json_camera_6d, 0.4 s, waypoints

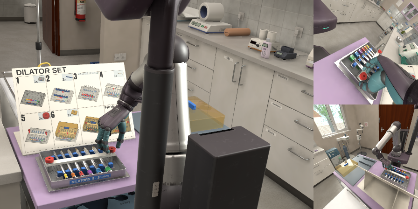R -150 141 1299, -9 92 37, -74 19 -65, 34, tips 15 22 124, 23 71 126, 7 71 125, -10 40 66, -21 39 59. Base. Camera 679, 8 -93 -36
{"arm": {"position": [-0.150, 0.141, 1.299], "rotation": [0.669, 0.333, -0.665, -0.738, 0.190, -0.647], "gripper": 0.034, "thumb": [0.015, 0.022, 0.124], "index": [0.023, 0.071, 0.126], "middle": [0.007, 0.071, 0.125], "ring": [-0.010, 0.040, 0.066], "little": [-0.021, 0.039, 0.059]}, "base": [0.000, 0.000, 0.000]}

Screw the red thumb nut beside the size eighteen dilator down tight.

{"arm": {"position": [-0.152, 0.143, 1.299], "rotation": [0.996, 0.060, 0.069, 0.043, 0.368, -0.929], "gripper": 0.034, "thumb": [0.015, 0.022, 0.124], "index": [0.024, 0.071, 0.126], "middle": [0.007, 0.071, 0.125], "ring": [-0.010, 0.040, 0.066], "little": [-0.021, 0.040, 0.059]}, "base": [0.000, -0.001, 0.000]}
